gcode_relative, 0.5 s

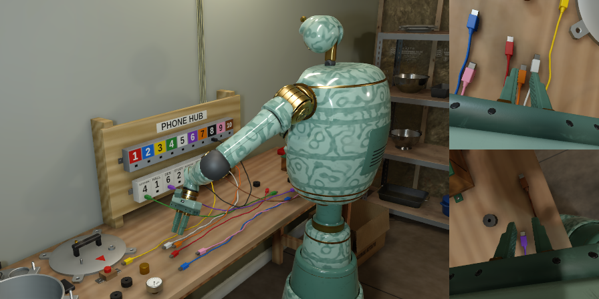R 265 -246 119, -9 -45 -89, -99 16 1, 26. L 360 466 63, -2 50 -87, 100 4 0, 20. Base. Camera -653 1362 818, 62 -72 -32, -76 -65 -2

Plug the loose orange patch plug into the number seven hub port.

T2 G91 G1 X1.8 Y-7.9 Z-38.3 A0.6 B0.4 C1.3 S20.3
